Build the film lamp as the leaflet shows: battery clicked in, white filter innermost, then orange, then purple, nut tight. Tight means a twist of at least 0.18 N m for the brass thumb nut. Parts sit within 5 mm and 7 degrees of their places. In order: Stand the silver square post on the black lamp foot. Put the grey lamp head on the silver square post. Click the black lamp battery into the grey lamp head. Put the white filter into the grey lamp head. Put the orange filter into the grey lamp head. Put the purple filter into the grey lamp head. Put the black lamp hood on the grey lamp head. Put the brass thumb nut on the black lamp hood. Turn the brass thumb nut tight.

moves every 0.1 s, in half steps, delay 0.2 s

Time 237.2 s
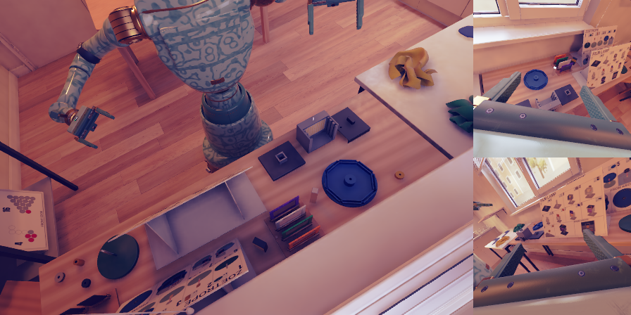C558 R350664385588506453453523415110e315651481 L546617412492551414401504511110e574637508

hold
R500492500e507510501 L500492503
R499478501e514512503 L499476504e500488494
R500460503e516502501 L499460504e499474493
R500452503e513488501 L500452503e500460497
R500452500e510482499 L500452500500500500500e500454500
R501460499e507480499 L501460499e499460501
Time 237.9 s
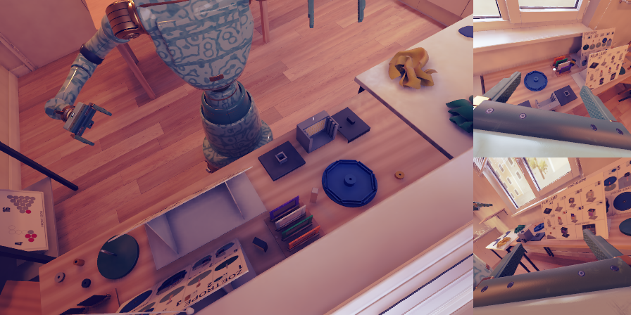C558 R350657385588506453453524415110e317652482 L546611413492550414401505512110e574634506

R501474499e506486497 L501474496e499474499
Re506498497
hold
L500500500
R500498500
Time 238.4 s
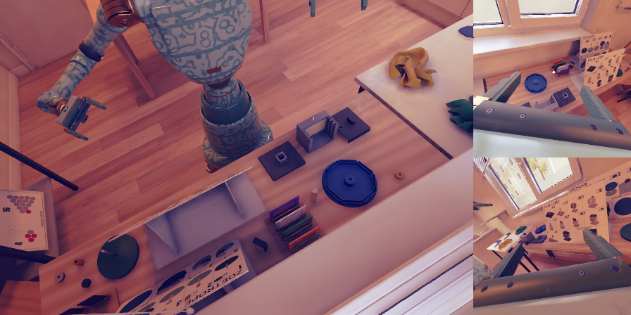C558 R351651385588506453453524415110e319648481 L546604412492551414401504512110e574626506

hold
hold
B504501503
B509502506
B513502509
B518503512
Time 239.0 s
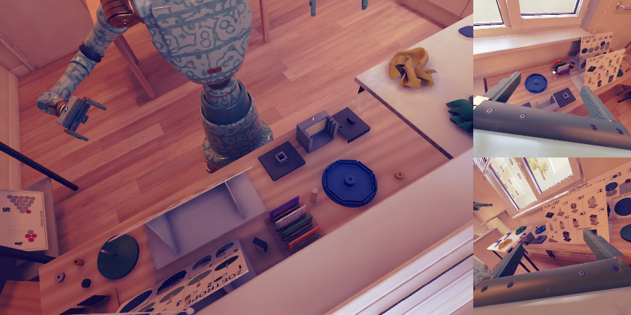C558 R351651384588506454454524415110e320649480 L547604412493550414401505511110e574626506

B522505516
B526506519
B529506521
B532506522
B534507524
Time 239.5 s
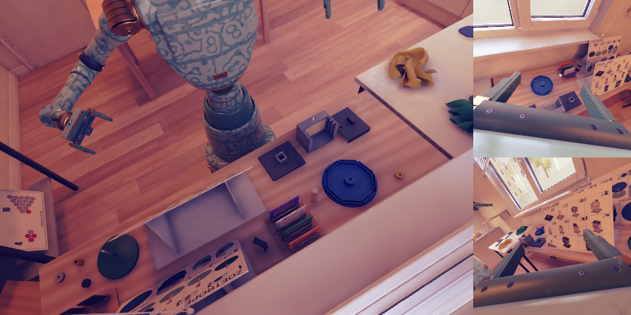C558 R363651369591506459458524412110e325649465 L557604408498550414400505505110e578626504

B535508525
B536508525
B536507525
B535507524
B533507523
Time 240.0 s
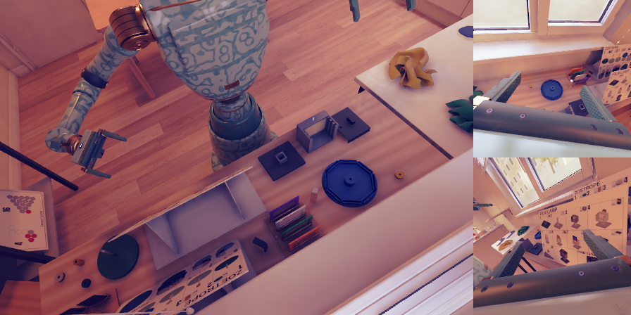C558 R383651346594506467466524409110e336649439 L572604402505550414400504497110e585626499

B530507522
B527506520
B524504516
B520504514
B515503511
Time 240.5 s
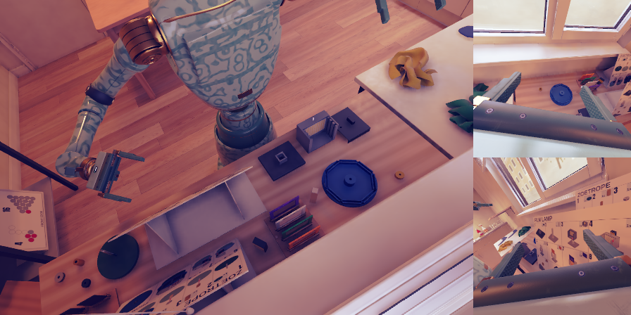C558 R402651327596506474474524406110e349649415 L587604398512551415401504489110e591626496

B510502507
hold
hold
hold
hold
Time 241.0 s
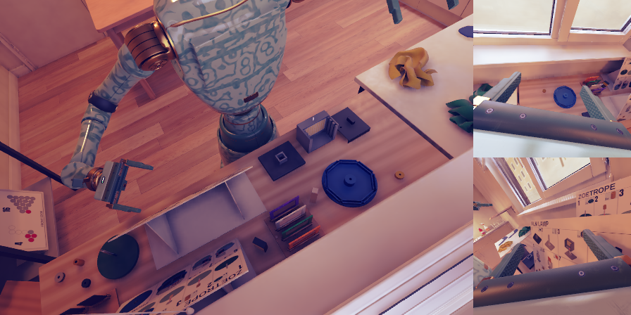C558 R409651321597506477476524406110e354649406 L592604397514551415401504486110e594626495

hold
hold
L500500500
L501504497499500503500
L502512492500500507500e499508491
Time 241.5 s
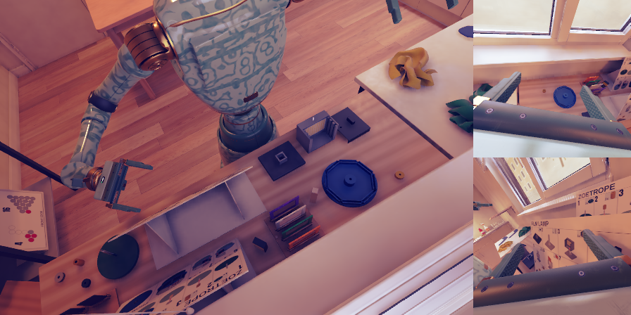C558 R409651321597506477476524406110e354649406 L591604397514551415401505486110e594626495

L501516486501500509500e502514487
L501522481500500512500e502516483
L500528477501500513500e502520483
L499532470500502516500e501522478
L495536464500502516500e501524474
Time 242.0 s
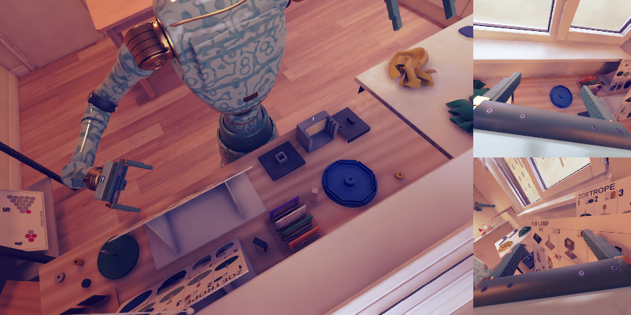C558 R409651321597506477476524406110e354649406 L591609393510552415401497486110e594629493

L490542459501504518500e501526467
L482548453502506520500e501530462
L473552446505506520500e502528457
L466554441507508519500e503526450
L456554437507510519500
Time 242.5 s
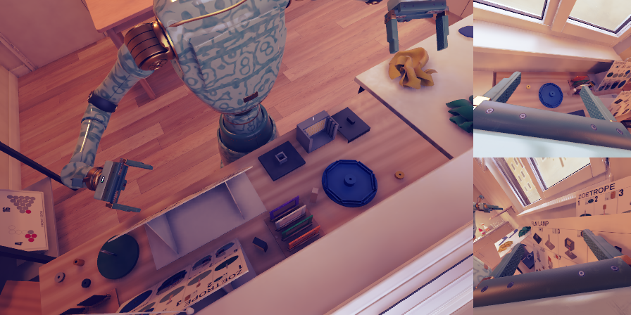C558 R409651321597506477476524406110e354649406 L588620382499554416402481489110e594635485

L447556434507512517500
L437558432508512514500e502518436
L428558433509514511500e501512434
L419558436511516507500e500506433
L413558439512518505500e500500428
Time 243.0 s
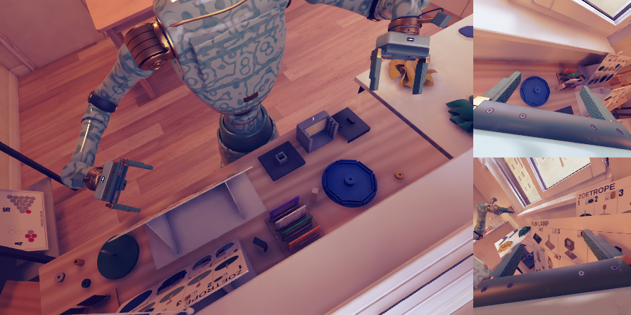C558 R409651321597506477476524406110e354649406 L574635365482560422406467497110e595641470

L411558448513518502500e500496428
L410560453514518496500e498492429
L415560462514518492500e496484430
L422560469513518490500e497478435
L429560477514516487500e496476438
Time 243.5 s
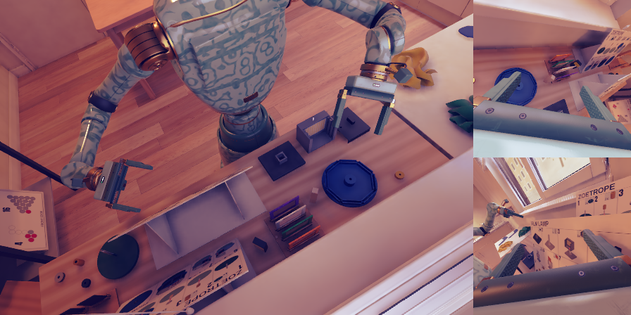C558 R409651321597506477476524406110e354649406 L551651351470569434406467508110e594641451

L439560483513516483500e495472440
L450558490512514481500e495470447
L461556497512512481500e495468452
L474552499509510481500e495468456
L484548500508510479500e494470462
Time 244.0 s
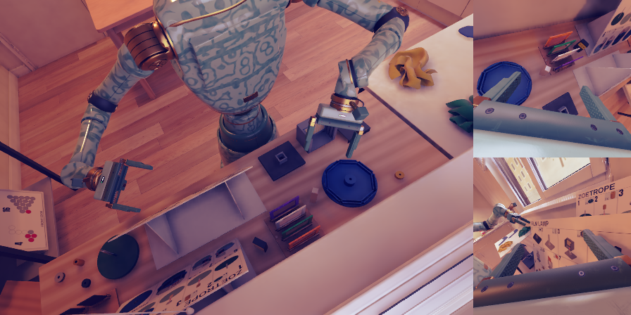C558 R409651321597506477476524406110e354649406 L535668346472580447404479518110e593634434

L492540502508508482500e495472468
L497534502506508483500e495472473
L502530503505506485500e496476477
L504522502505504488500e497480483
L505516504502502492500e497486488
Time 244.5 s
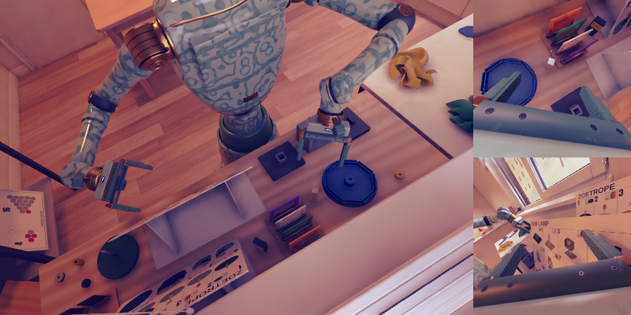C558 R409651321597506477476524406110e354649406 L532679346483587454403494525110e591627425

L504510502500502493500
hold
L500500500
hold
hold
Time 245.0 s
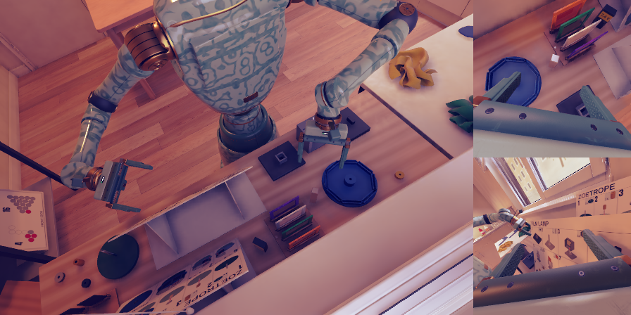C558 R409651321597506477476524406110e354649406 L533683347488589455404500526110e590624422

L498508492500502500460
L495520480500502500460
L492532467500504500460
L491540461500506500480
L489544458500506500500
L488544460500506500500
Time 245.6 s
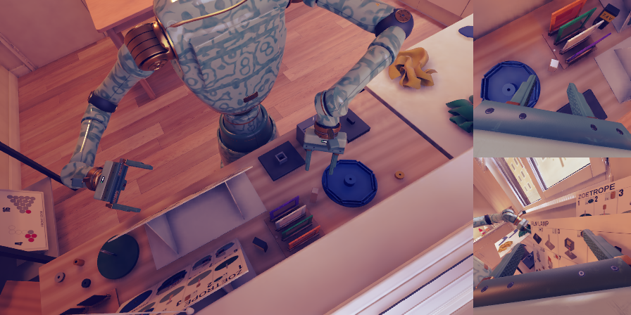C558 R409651321597506477476524406110e354649406 L531688341487589456404500529049e588626419

L490544467
L492540475
L492538479
L493534481
L496528486
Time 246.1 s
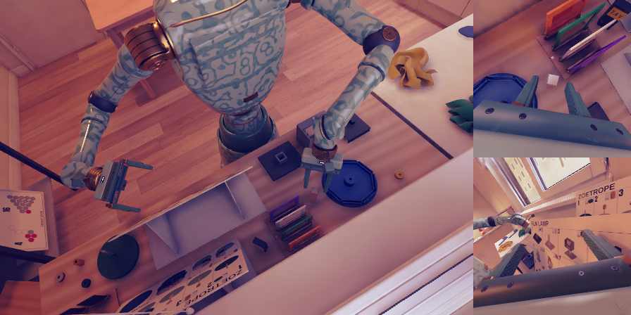C558 R409651321597506477476524406110e354649406 L529699332485589457405500532050e580632413

L497520490
hold
hold
hold
L500500500
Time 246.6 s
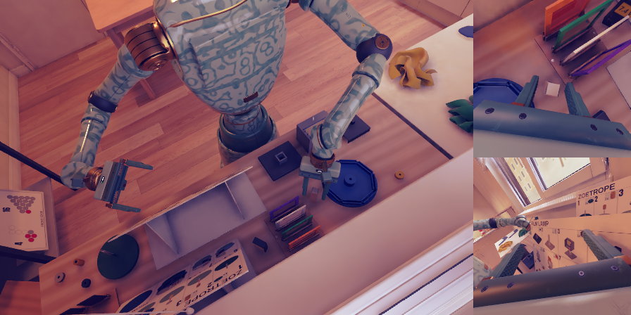C558 R409651321597506477476524406110e354649406 L527705330485589456405500532050e576636411

L500500500500500500460
L500500500500502500460
L500498500500500500460
L501498502500500500480
hold
L499488503
L496476505500502500500
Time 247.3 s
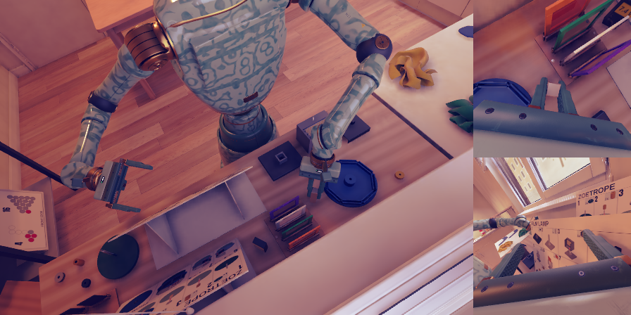C558 R409651321597506477476524406110e354649406 L527705330485589457405500532020e576636411

L490468515500508500500
L482466529502516499500
L472464547503524498500
L461466564503532498500
L453474578504542500500
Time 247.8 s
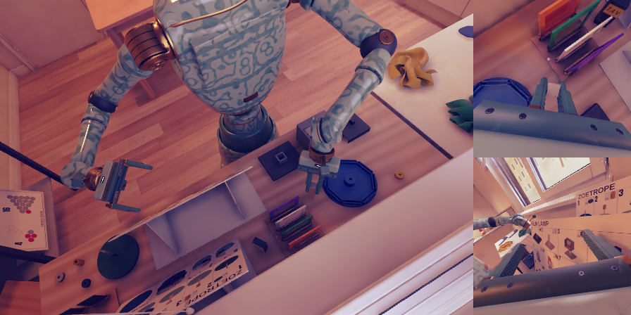C558 R409651321597506477476524406110e354649406 L526699333483589458407500538020e578633412

L445480588504548500500e522476515
L442484592503550501500e518480515
L444488591501548502500e516488516
L447490584499544503500e513494514
L455492573498538504500e509496511
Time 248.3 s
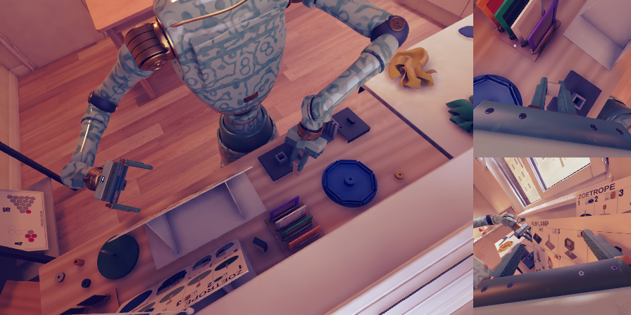C558 R409651321597506477476524406110e354649406 L514693353470590468427500569020e585627416

L463492556498530504500
L475494540499522503500
L487498521
hold
L499500503
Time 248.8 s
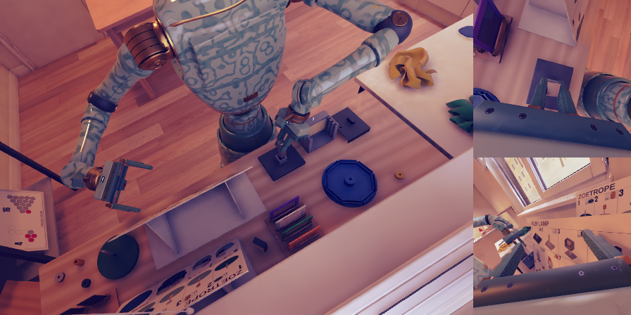C558 R409651321597506477476524406110e354648406 L504691370460589478452500588020e587626418

hold
hold
L500504500
L500510500500502500500
L500518500
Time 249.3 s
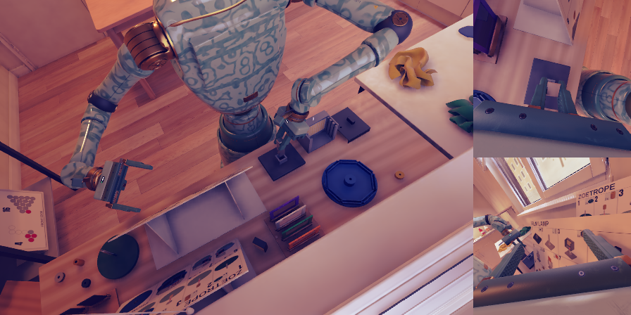C558 R409651321597506477476524406110e354648406 L503691371459589478453500588020e587626418

L500522500
L500522500
L501522502
L501524502
L500524500
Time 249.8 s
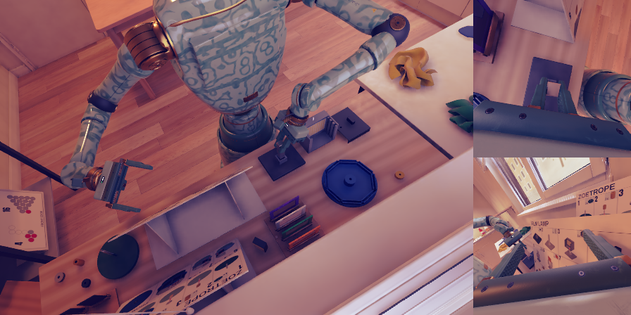C558 R409651321597506477476524406110e354648406 L503695371459589479454500589020e586629419

L500520500
L500512500
L501506502
hold
hold
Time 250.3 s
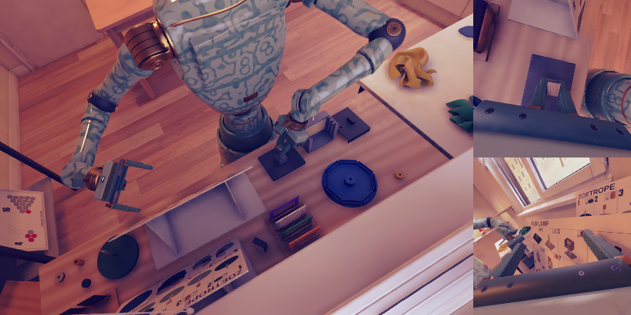C558 R409651321597506477476524406110e354648406 L503701371459589479454500589020e585632419

L500504500500500500523
hold
hold
L499498503
L502492503
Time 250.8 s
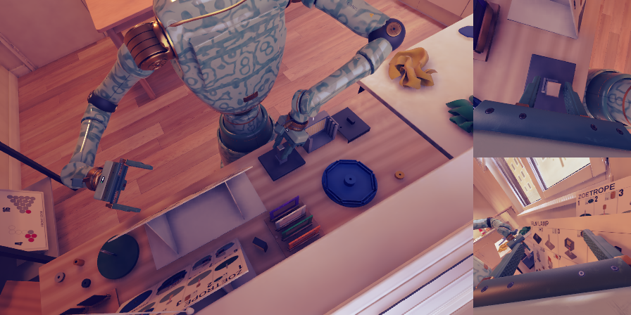C558 R409651321597506477476524406110e354648406 L503702371459589479454500589043e585632419

L507484505
L513472506
L519462509
L533456509502498499500
L548452507502494499500
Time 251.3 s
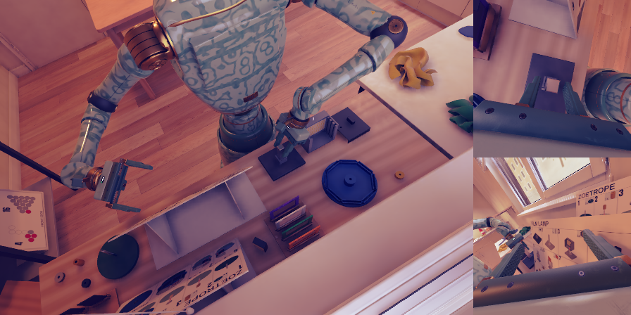C558 R409651321597506477476524406110e354648406 L504698372459589478454500589043e587631421

L565454504502492499500
L580462497502488499500
L591468493502484499500
L599472491503484498500
L602472489503482498500
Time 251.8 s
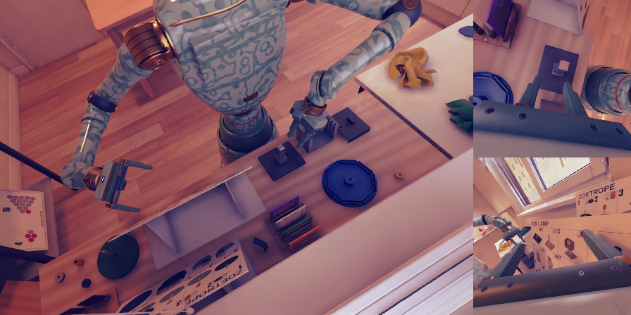C558 R409651321597506477476524406110e354648406 L519687373461589477449500586043e595621430

L604472488501482497500
L602474489501482497500e518472550
L602474489501482497500e513472541
L604472488502480499500
L602474489502480499500
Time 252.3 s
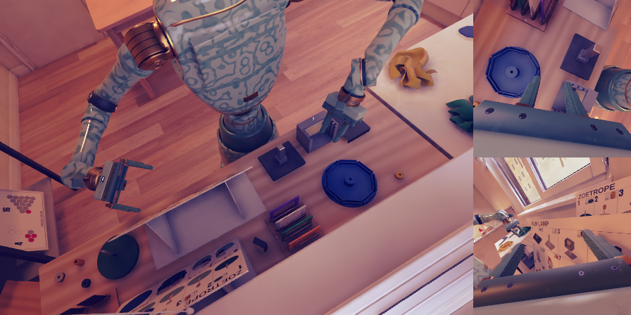C558 R409651321597506477476524406110e354648406 L545680369466590472436499576043e602614444

L599474491501482497500
L588476492499484498500
L572482492500488500500
L554486494500490500500
L533490497
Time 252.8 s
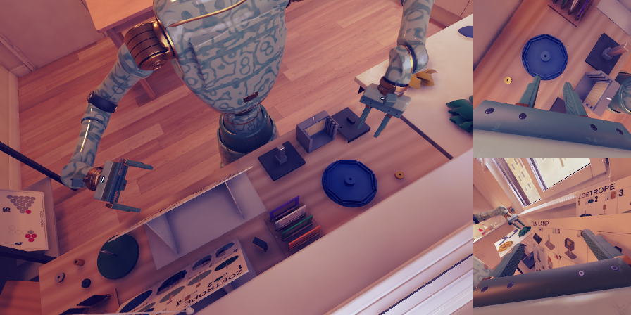C558 R409651321597506477476524406110e354648406 L571673366472591468424500565043e604609453

L513496499
hold
hold
R498490504
R495478507
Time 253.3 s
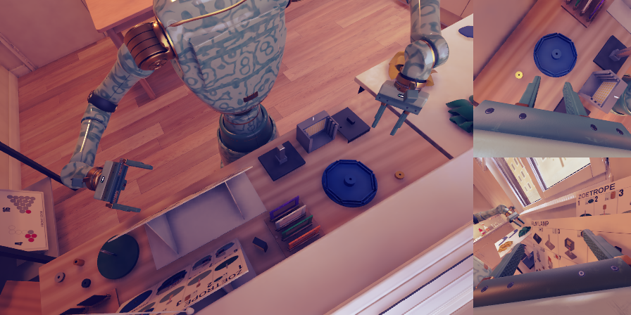C558 R409651321597506477476524406110e354648406 L579671365474590467421500561043e604609454

R495466512 L500498500
R492456514 L500498500500498500500
R491452517
R491450517
R491450517
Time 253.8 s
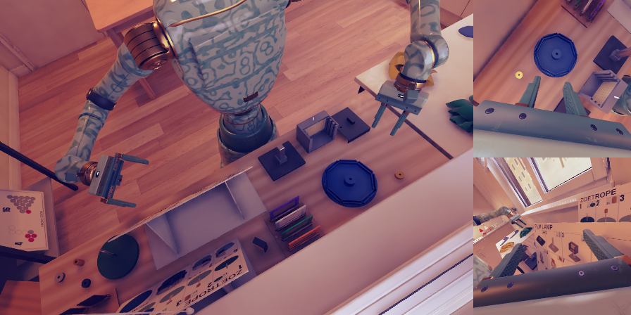C558 R408644323597507477476524406110e353647408 L579671365474591467421500561043e604609454

R492454514
R493464511
R496474509
R497486506
hold
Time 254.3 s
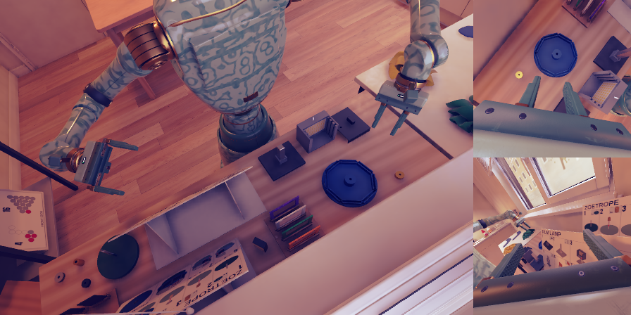C558 R406632327597507477476524406110e352644410 L579671365474591466420500561043e604609454

R500498500
hold
hold
R502498499499500498500
R505496497498498497500
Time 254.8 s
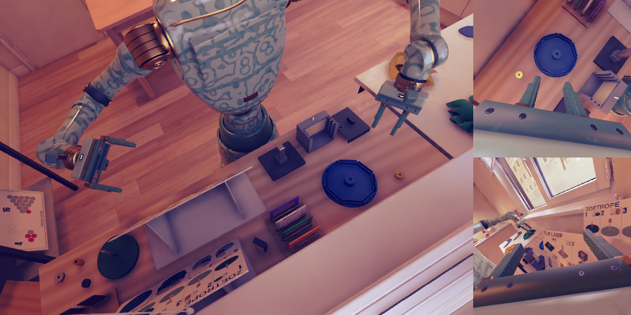C558 R406631328597507477476524406110e352644411 L579671365474591466420500561043e604609454

R515492494498496492500
R523486489496496489500
R530478485495494484500
R537474483494492482500e507508464
R542468480493490481500e507508457
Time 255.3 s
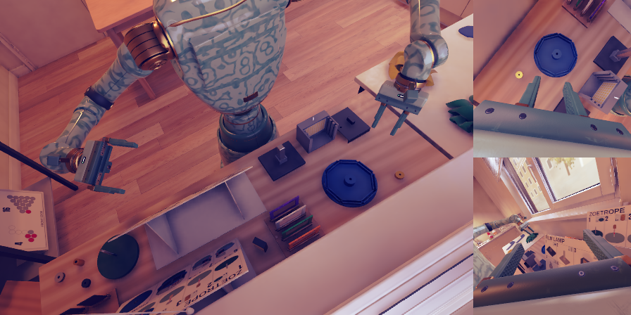C558 R409628326598500480480523405110e353646408 L579671365474591466420500561043e604609454

R547462477493488476500e512510449
R550456475492488475500e516512444
R553450476494488474500e518508441
R553442476495486473500e521506437
R548436479496486474500e523502433
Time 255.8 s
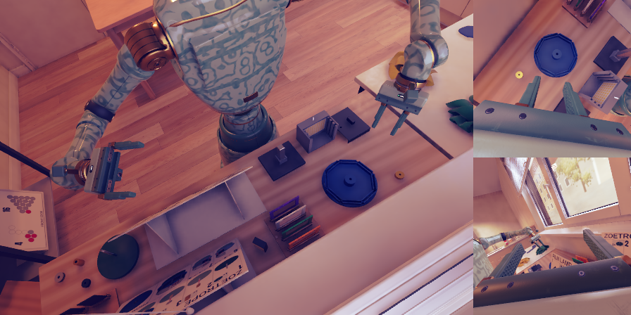C558 R421619319597479491495519402110e355648395 L579671365474591466420500561043e604609454

R547432482497484476500e525498432
R559440498500478484500e528496433
R582462529499466498500e534498436
R600484560495458512500e542502438
R609492580491456519500e546500436
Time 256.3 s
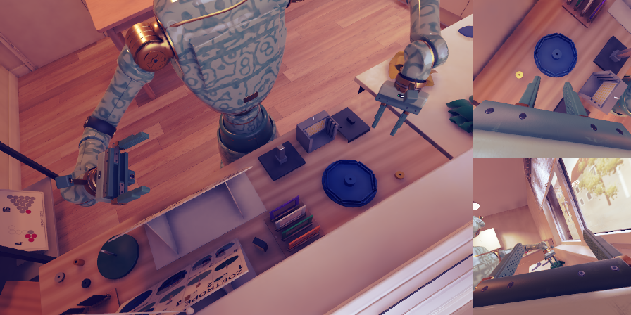C558 R436603316592461509516516403110e361648377 L579671365474591466420500561043e604609454

R605498589489456525500e546492436
R598502596485456530500e548484435
R584508597481460534500e546474436
R576514597477464536500e544466437
R564520593475466540500e543458440
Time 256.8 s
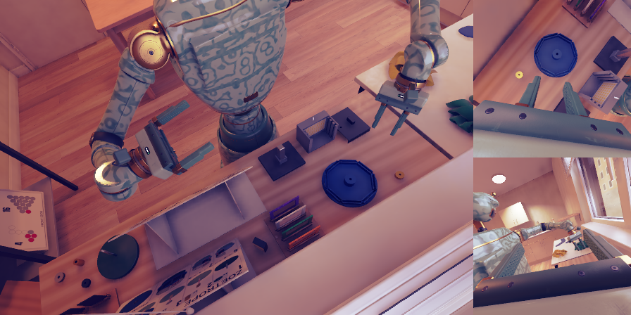C558 R464602337586482548551514415110e373646359 L579671365474591466420500561043e604609454

R552526588471470542500e541450443
R540534581470476543500e537444448
R528540572467482543500e535442454
R518542559464486542500e531436458
R511544547463490543500e529432462
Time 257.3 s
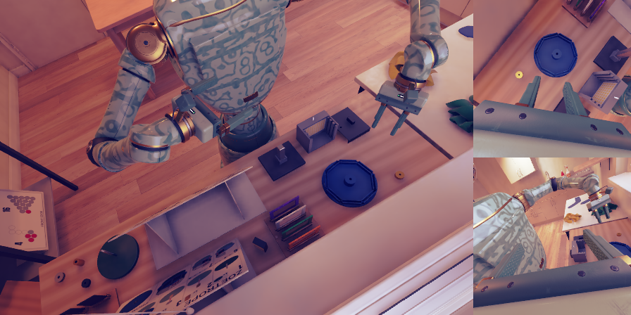C558 R479609359568526569566518427110e384635344 L579671365474591467420499561043e604609454

R503546533462496541500e526430469
R496544521462500538500e521432476
R490540511464502533500e518432483
R487536501464504530500e515436486
R485534495465506527500e513436490
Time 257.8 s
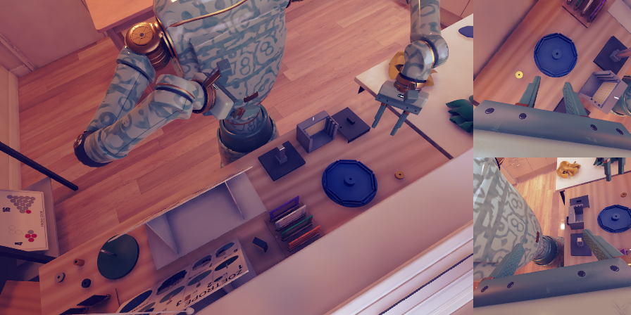C558 R481621368547568557563519425110e391618335 L579671365474591466420500561043e604609454

R484528489468508524500e509440495
R481522483469510523500e503442498
R480518482472510519500e503450501
R483514482477510516500e504456502
R484510484479508512500e505462504
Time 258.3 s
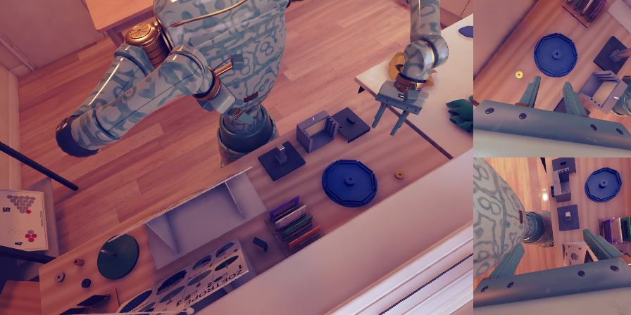C558 R477629366531590531554510416110e393602333 L579671365474591466420500561043e604609454

R486508485481508511500e501470502
R488506488484506509500e503478501
R490504492490504506500e501484502
R494500494495502503500e499488503
R496498498497502502500
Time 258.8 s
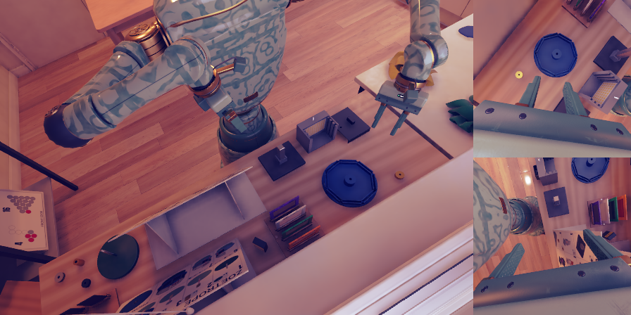C558 R474632362522597513547501412110e394593333 L579671365474591466420500561043e604609454

hold
R500500500500500500500
hold
R500500500500500500460
R507506508500500500460
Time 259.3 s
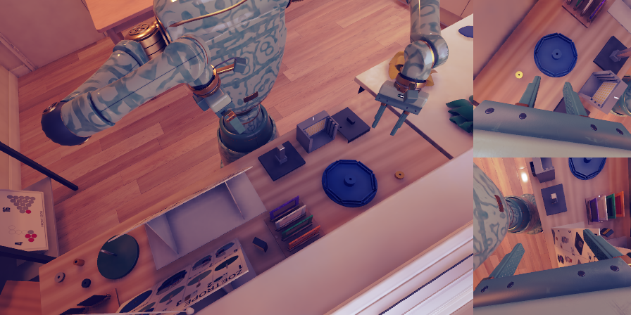C558 R473632361521597511546500411110e394592333 L579671365474591466420499561043e604609454

R518516515500500500462
R533530525
R547542533
R561554541
R568560546
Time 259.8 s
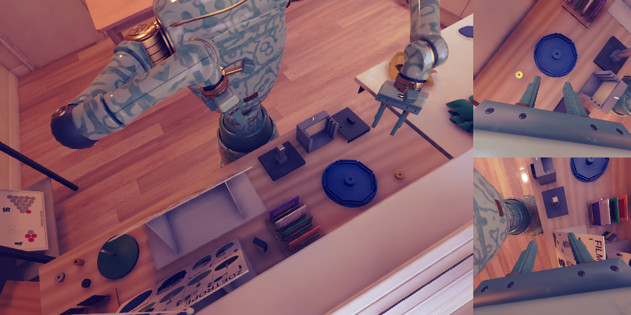C558 R478636365521597511546500411058e399593332 L579671365474591466420500561043e604609454

R573564550
R576566551
R576566551
R573566550
R573566550
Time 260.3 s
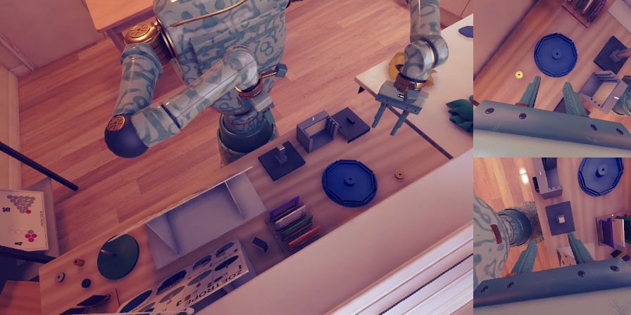C558 R497653376520597511546501411058e424601328 L579671365474591466420500561043e604609454

R575564549500500496500
R575564549
R575566549
R570562545499500498500
R564558541
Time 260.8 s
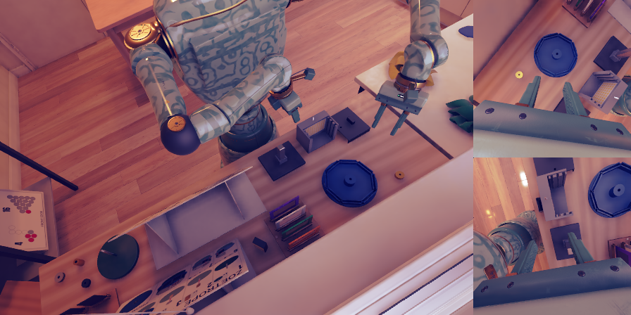C558 R517671389521597512546501411058e449612335 L579671365474591466420500561043e604609454

R552546534
R539532526
R522518515
R510508506
hold
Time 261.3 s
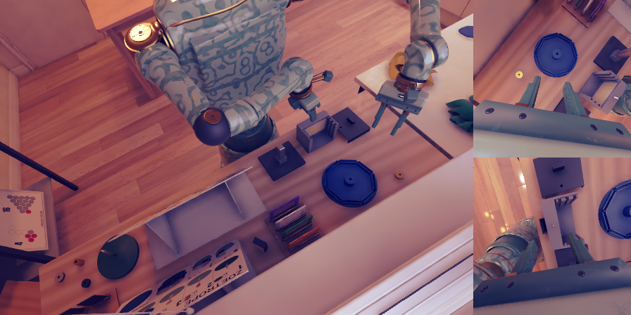C558 R532683398521597511546500411058e464621345 L579671365474591466420500561043e604609454

hold
R500502500
R503512501
R507524500
R511538503
R512546505
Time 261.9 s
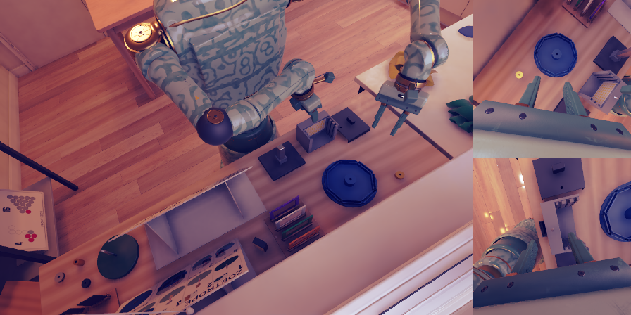C558 R533685398522597511546500411058e465622346 L579671365474591466420500561043e604609454

R512546505
R510544506
R509542504
R507538505
R506530506
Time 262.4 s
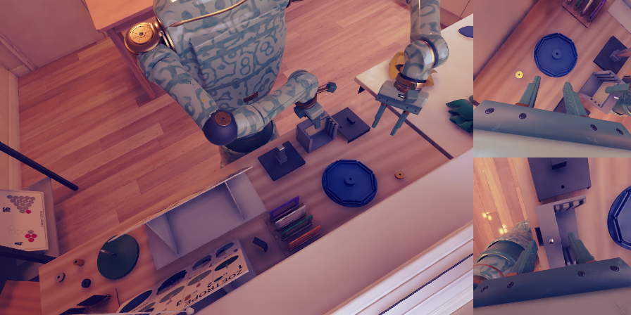C558 R536697399521597511546500411058e467629350 L579671365474591466420500561043e604609454

R505522504
R503510501
hold
hold
hold
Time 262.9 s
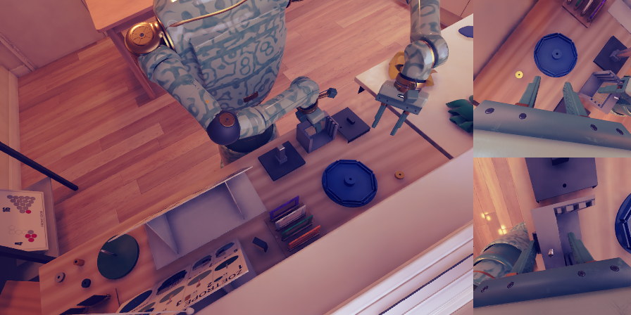C558 R537703400522597511546500411058e468633353 L579671365474591466420500561043e604609454

hold
R498500501500500500460
R498500501500500500460
R500500500500500500460
R500498500500500500470
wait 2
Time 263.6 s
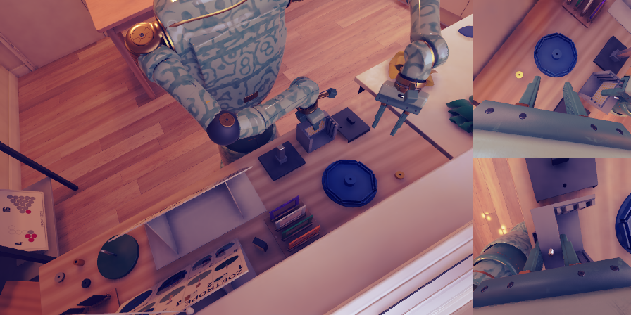C558 R537704400521597511546500411030e468633353 L579671365474591466420499561043e604609454

R498492501
R498482501500502500500
R498470501501508502500
R496464500503518505500
R493462500504530507500
R487464498505544509500
R486468499505554513500
